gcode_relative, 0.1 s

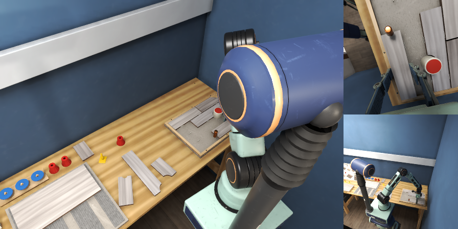R 368 -340 41, 0 0 -100, 99 13 0, 56. Base. Camera -151 418 975, 56 -41 -72, -56 -83 4

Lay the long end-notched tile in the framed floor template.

G91 G1 X0.1 Y0.0 Z-0.5 A-0.1 B-0.2 C0.0 S46.1
